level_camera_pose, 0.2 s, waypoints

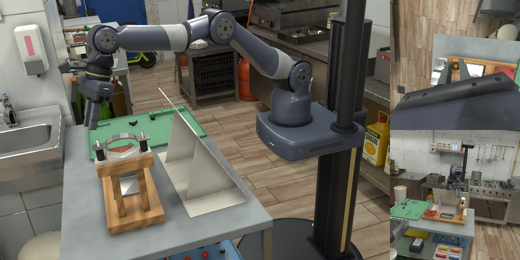R -312 389 892, -29 93 -23, -63 0 78, 20. Base. Camera 1556, -4 43 90, 100 8 0
R422597473471593477437500578020 B500500500

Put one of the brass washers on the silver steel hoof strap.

R425595465473593475432500573016
